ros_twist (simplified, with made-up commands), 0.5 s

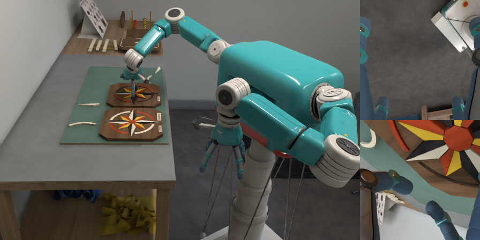R 272 -653 91, -27 -63 -73, 92 -39 0, 25, tips 0 -20 111, 94 0 111, 0 19 111, -95 0 110. L 404 206 199, 0 0 -100, 0 -100 0, 126, tips 0 73 123, 73 0 123, 0 -73 123, -73 0 123. Base. Camera 972 802 793, -49 -71 -50, -84 54 5

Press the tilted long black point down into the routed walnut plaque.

right_twist: {linear: {x: -0.002, y: -0.001, z: -0.006}, angular: {x: 0.00, y: 0.00, z: 0.00}}
right_gripper: {position: 0.026}
right_thumb: {thumb_x: 0.000, thumb_y: 0.000, thumb_z: 0.000}
right_index: {index_x: 0.005, index_y: 0.000, index_z: -0.006}
right_middle: {middle_x: 0.000, middle_y: 0.000, middle_z: 0.000}
right_ring: {ring_x: 0.000, ring_y: 0.000, ring_z: 0.000}
left_twist: {linear: {x: -0.001, y: 0.000, z: 0.000}, angular: {x: 0.00, y: 0.00, z: 0.00}}
left_gripper: {position: 0.126}
left_thumb: {thumb_x: 0.000, thumb_y: 0.000, thumb_z: 0.000}
left_index: {index_x: 0.000, index_y: 0.000, index_z: 0.000}
left_middle: {middle_x: 0.000, middle_y: 0.000, middle_z: 0.000}
left_ring: {ring_x: 0.000, ring_y: 0.000, ring_z: 0.000}
cmd_vel: {linear: {x: 0.000, y: 0.000}, angular: {z: 0.000}}
